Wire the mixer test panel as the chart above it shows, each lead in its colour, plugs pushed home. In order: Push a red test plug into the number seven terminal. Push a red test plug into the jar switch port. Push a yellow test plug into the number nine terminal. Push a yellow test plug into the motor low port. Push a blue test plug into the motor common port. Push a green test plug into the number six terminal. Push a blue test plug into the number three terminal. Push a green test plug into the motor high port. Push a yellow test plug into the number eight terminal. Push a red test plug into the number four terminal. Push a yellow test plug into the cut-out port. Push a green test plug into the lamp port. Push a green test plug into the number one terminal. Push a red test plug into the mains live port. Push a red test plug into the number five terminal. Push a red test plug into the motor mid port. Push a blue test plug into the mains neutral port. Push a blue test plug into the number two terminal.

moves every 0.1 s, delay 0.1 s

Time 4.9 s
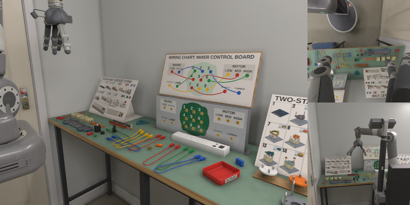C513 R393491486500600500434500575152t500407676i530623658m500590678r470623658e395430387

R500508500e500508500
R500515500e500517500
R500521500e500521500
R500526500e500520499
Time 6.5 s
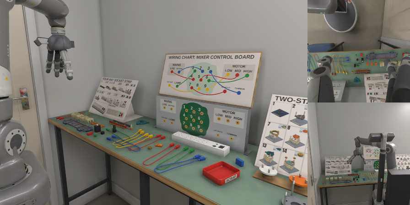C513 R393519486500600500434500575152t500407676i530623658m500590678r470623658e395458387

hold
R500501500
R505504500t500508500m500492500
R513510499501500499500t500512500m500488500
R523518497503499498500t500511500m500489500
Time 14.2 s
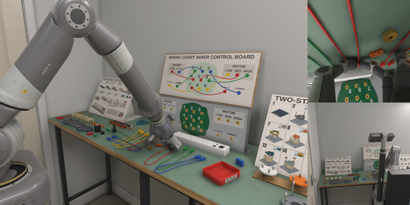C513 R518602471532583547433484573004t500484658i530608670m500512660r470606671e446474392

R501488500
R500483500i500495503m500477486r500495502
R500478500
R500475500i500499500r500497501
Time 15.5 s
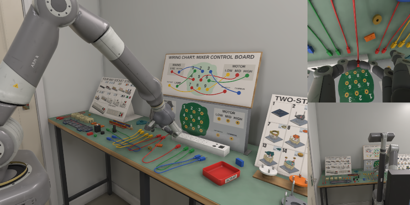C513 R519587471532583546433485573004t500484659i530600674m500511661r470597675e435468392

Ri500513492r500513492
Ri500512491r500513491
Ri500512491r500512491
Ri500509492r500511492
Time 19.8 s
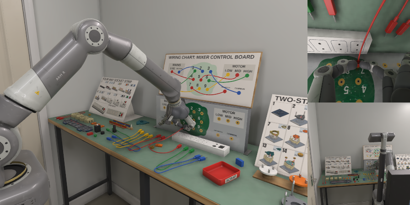C513 R538590499529584546423492563004t500484658i530626656m500512661r470626656e449485415

R502500502t500504498i500501500m500493497r500500501
R500500500t500499500i500500501m500501500r500499501
R499499499t500498500m500502500
R499498499t500496500i500499501m500504500
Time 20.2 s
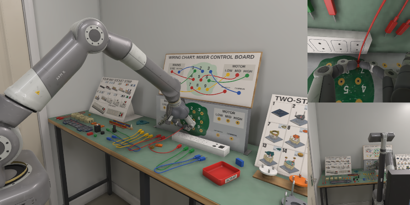C513 R538590499530584546423493563005t500484658i530623659m500512661r470625657e449484414

R499496498t500494500m500507500
R497493497t500496500
R494490493t500498500
R491489490
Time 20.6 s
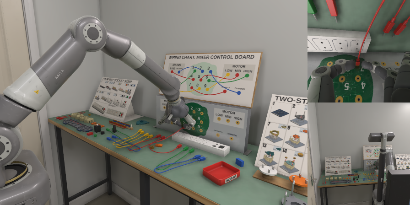C513 R536586497530584546423493563017t500479658i530625657m500519661r470625657e447482412

R488490486
R487491483500500501500
R488493481
R489495480e490489487
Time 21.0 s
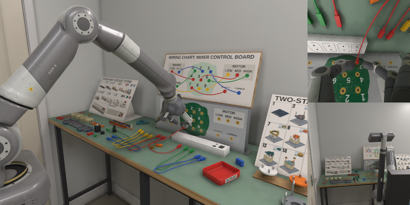C513 R530583489529584546423492563017t500479658i530625657m500519661r470625657e442476406

R491497478501499501500e492490485
R493498476502499502500
R494499474
R495500474501500502500
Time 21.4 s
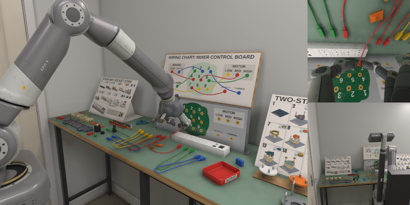C513 R527582479528583548423490563017t500479658i530625657m500519661r470625656e440472398

R494500475502499503500
R495501475
R497505478501500502500
R496510482
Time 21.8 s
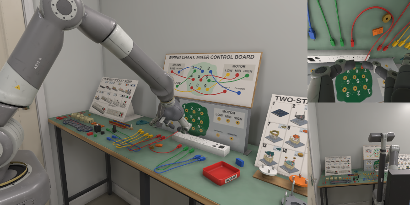C513 R525583469525583550423486562017t500479658i530625657m500519661r470625656e439469391

R497514486501500501500
R498515488
R499516492500499501500
R500514497
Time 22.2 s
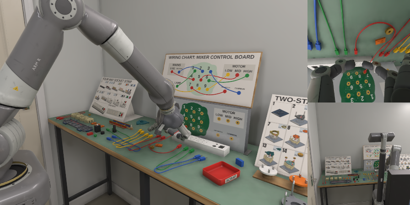C513 R524590463523583551422485561017t500479658i530625657m500519661r470625656e442470387

R500512499
R499511499
hold
R500502500
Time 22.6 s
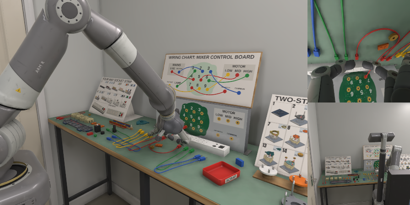C513 R524594463523583551422485561017t500479658i530625657m500519661r470625656e445472387

hold
hold
R501507501501501500500
R502515502e513508496
R503519504500501500500e516510496
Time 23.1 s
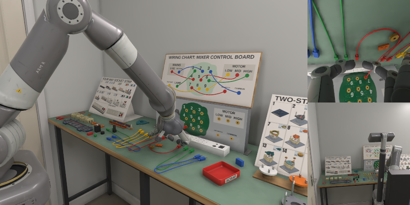C513 R524597464524583551423484562017t500479658i530625657m500519661r470625656e448474386

R504516506e516510497
R505510507e512509500
R506505507e508506502
R504502505
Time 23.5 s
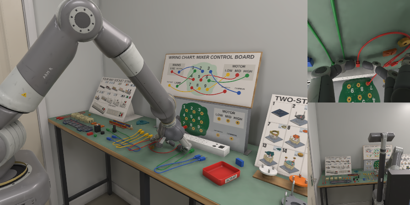C513 R526602466524583551423484562017t500479658i530625657m500519661r470625656e453477386

Rm500499499
hold
hold
Rt500504500m500496500
Rt500505500m500495500
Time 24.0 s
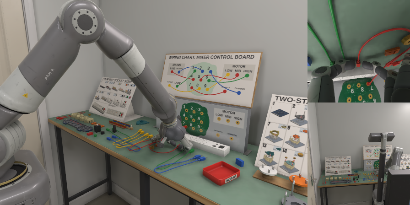C513 R527602467524583551423485562015t500480657i530625657m500518660r470625656e454478387

hold
Rt500499500m500499500
Rt500502499i500498501m500495497r500498502
Rt500507497i500495504m500488494r500495504
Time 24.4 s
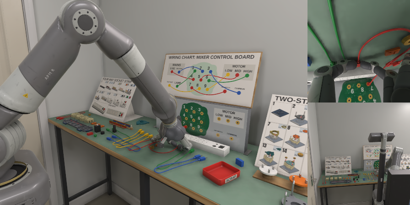C513 R527602467524583551423484562007t500483657i530624658m500513659r470624657e454478387

Rt500511494i500493506m500483490r500493506
R500500500t500510495i500492506m500486492r500492506
Rt500509496i500492506m500488494r500492506
Rt500508496i500492506m500489495r500492506
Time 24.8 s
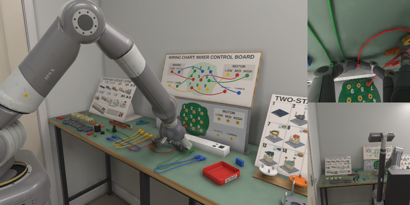C513 R527602467524583551423484562005t500484658i530615665m500512659r470616664e454478386

Rt500507496i500492505m500490495r500492505
Rt500506497i500492505m500491496r500492505
R500500500i500492505m500492496r500492505
R500497500t500505498i500492505m500493497r500492504
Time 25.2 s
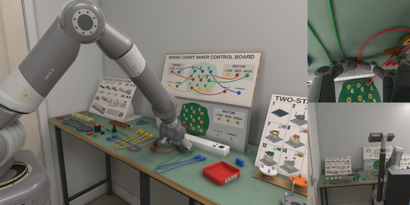C513 R527602467524583551423484562005t500484658i530608669m500512659r470607669e454478386

R499492499t500504498i500492505m500494498r500492504
R495487496i500493504m500495498r500493504
R492485494i500497501m500496498r500497502
R495490496t500503499i500501499m500497499r500502499
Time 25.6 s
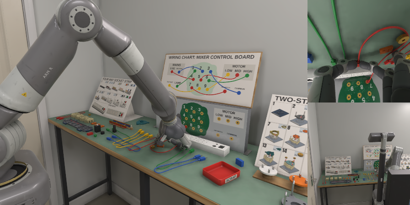C513 R525598466524583551423484562005t500484658i530600674m500512660r470598674e449474385

Rt500502499i500506496r500508496
Ri500510494m500498499r500511494
R500500500i500511493r500511494
Ri500510494r500510494
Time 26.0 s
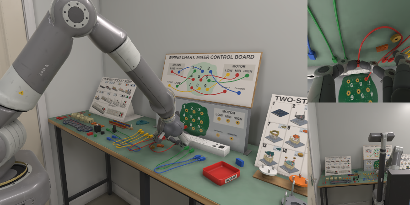C513 R525596465524583551423484562005t500484658i530606670m500512660r470607670e449474385

R499499499i500509494r500509494
R494490496t500506497i500505497m500492496r500505497
R488478491t500510494i500498501m500484491r500498501
R484468488t500515491i500492505m500478486r500494504
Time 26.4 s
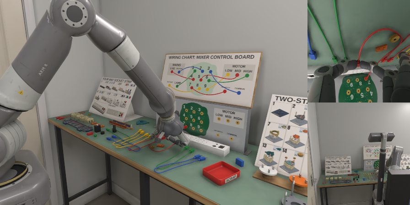C513 R523593464524583551423484562004t500484658i530616664m500512660r470617664e444471383

R483463489i500492505r500494504
R484461492i500492505m500478485r500492505
R487460494i500492505m500478486r500492505
R490463496t500516490i500492505r500492505
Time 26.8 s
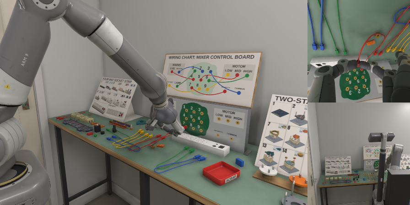C513 R516577459525582551423485562004t500484659i530606670m500511660r470608670e428463380

R492468498i500492504r500493504
R494474500t500516489i500493503r500494503
R496480500
R498488500i500497502r500497501
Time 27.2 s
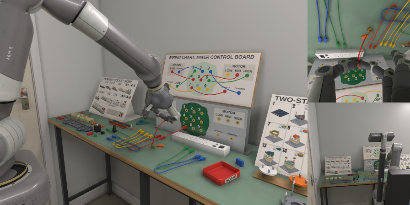C513 R512564458524583551423484562004t500484660i530597675m500511660r470599674e419460379

Ri500498501r500497501
Rr500497501
hold
Ri500505498r500505498
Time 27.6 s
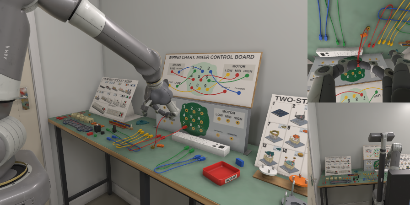C513 R512562458524583551423484562004t500484660i530594676m500511660r470595676e419460379

Ri500513493r500513493
Ri500513493r500513493
Ri500513492r500513492
Ri500513492r500513491
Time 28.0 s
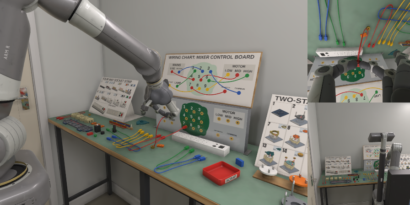C513 R512562458524583551423484562004t500484660i530608669m500511660r470609669e419460379

Ri500512491r500512491
Ri500512491r500512490
Ri500510491
hold
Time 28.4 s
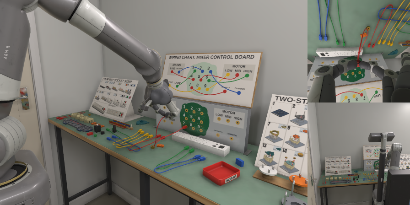C513 R512562458524583551423484562004t500484660i530623658m500511660r470623658e419460379

hold
R505492495498502499500
R513484489497503498500
R523484483496503497500
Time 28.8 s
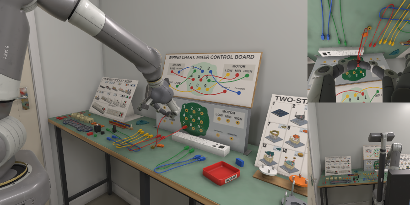C513 R516557455527584548425488565004t500484660i530626655m500511660r470625656e418459379

R534490480496504497500
R542503482497503498500
R544516487
R544525493
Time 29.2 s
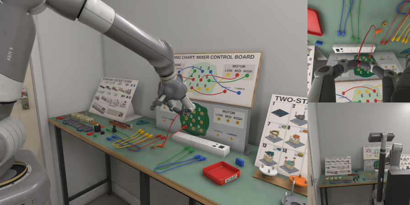C513 R532559448530585543426492567004t500484660i530626655m500511660r470625656e428463380

R541529499500499499500
R536533506500498499500
R534536511501498499500
R533537514501498499500
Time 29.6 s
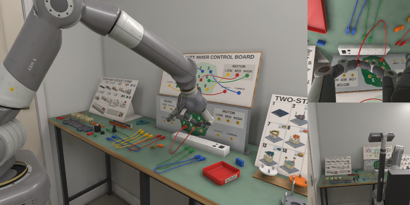C513 R549574450529585544425492565004t500484660i530626655m500511660r470625656e448473382

R532536516500498499500
R529532520
R526527524e527529519
R521516522501500499500e519524518
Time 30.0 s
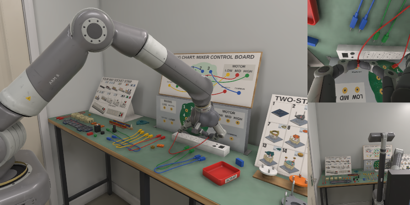C513 R562588458528585544423492564004t500484660i530626655m500511660r470625656e463486389

R516507519
R508501511
R502500504
hold
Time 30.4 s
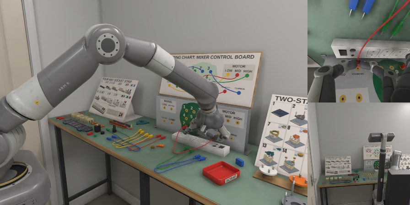C513 R567590464529585545423492564004t500484660i530626655m500511660r470625656e466491393

hold
hold
R500499502
R501498503500501499500
R502499503
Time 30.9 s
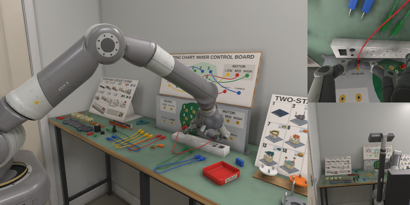C513 R567590464529584545423492564004t500484660i530626655m500511660r470625656e466491393

R502500503
R503500503
R504500504
R504500504
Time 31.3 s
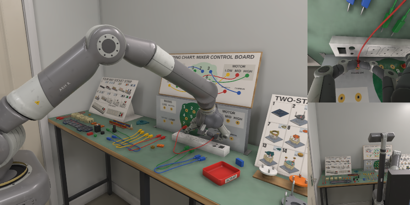C513 R568590466530584545424493564004t500484660i530626655m500511660r470625656e467492394

R504499505
hold
R502500506
hold
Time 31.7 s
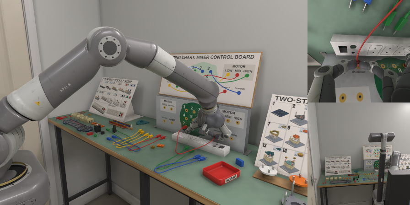C513 R569590465530584544424493565003t500484660i530626655m500511659r470625656e467493395

hold
hold
R502500501i500499501r500501500
R504501504
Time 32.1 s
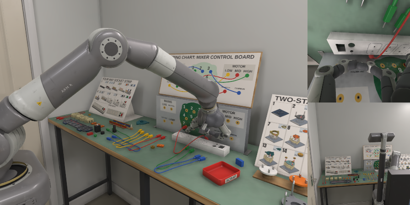C513 R570590467530584545424493564000t500486659i530626655m500504654r470625656e467494395

R505502506r500501500
R506501506
R504500504
hold
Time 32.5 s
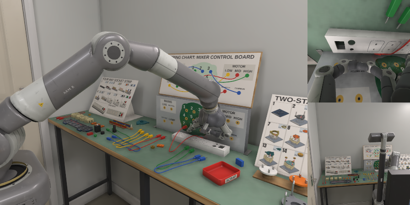C513 R572590470530584545424493564000t500486659i530625656m500504654r470627655e469497397

R500500501
Rr500499500
R499499500t500497499i500500501m500507505r500498502
R495493498t500492499m500516506r500497503
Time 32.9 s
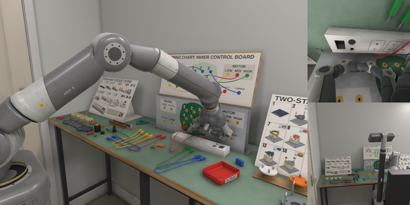C513 R572590470530584545423493564000t500485659i530625656m500504654r470626655e469496397

R490486496t500492499
R481484496500501501500
R475486499t500497500r500499500
R472491503501501501500r500501499
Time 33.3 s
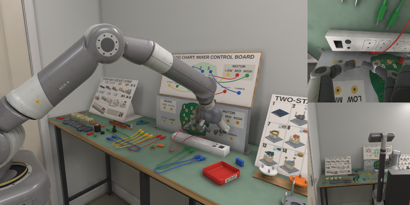C513 R563584469530584545424492565018t500478658i530625657m500519660r470623658e463488395

R470495507r500501499
R470499509
R471502511501501501500
R474507512
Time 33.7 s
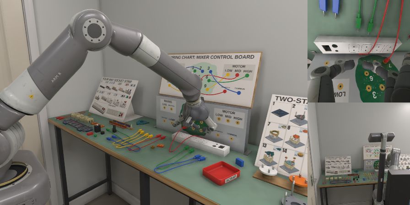C513 R551583472530584546425490566019t500477658i530625657m500520660r470625657e455481394

R477512513
R486515512
R495516508
R499510504
